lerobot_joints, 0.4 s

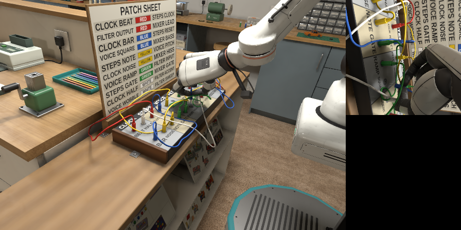R joints -37 7 137 -107 41 67, 534 157 75, 32 -54 -78, 87 50 1, 0, tips 24 53 155, 26 78 157, 9 64 90, -14 60 80, -32 59 73. Torso joints 459. Base. Camera 245 830 421, 40 -76 -51, -87 -50 6
{"j1.pos": -36.9, "j2.pos": 6.5, "j3.pos": 136.6, "j4.pos": -106.7, "j5.pos": 40.8, "j6.pos": 67.4, "grip.pos": 0, "thumb_x.pos": 24.3, "thumb_y.pos": 53.5, "thumb_z.pos": 155.0, "index_x.pos": 26.2, "index_y.pos": 77.6, "index_z.pos": 157.3, "middle_x.pos": 9.3, "middle_y.pos": 63.7, "middle_z.pos": 89.7, "ring_x.pos": -14.1, "ring_y.pos": 60.5, "ring_z.pos": 80.4, "little_x.pos": -31.6, "little_y.pos": 59.2, "little_z.pos": 73.0, "t1.pos": 459.1, "forward.pos": 0.0, "left.pos": 0.0, "turn_left.pos": 0.0}

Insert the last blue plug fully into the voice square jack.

{"j1.pos": -36.5, "j2.pos": 8.1, "j3.pos": 136.9, "j4.pos": -109.8, "j5.pos": 40.8, "j6.pos": 70.7, "grip.pos": 0, "thumb_x.pos": 25.2, "thumb_y.pos": 58.6, "thumb_z.pos": 152.9, "index_x.pos": 27.0, "index_y.pos": 72.7, "index_z.pos": 154.1, "middle_x.pos": 9.2, "middle_y.pos": 64.2, "middle_z.pos": 89.6, "ring_x.pos": -14.2, "ring_y.pos": 60.5, "ring_z.pos": 80.4, "little_x.pos": -31.1, "little_y.pos": 59.2, "little_z.pos": 73.2, "t1.pos": 459.1, "forward.pos": 0.0, "left.pos": 0.1, "turn_left.pos": 0.0}
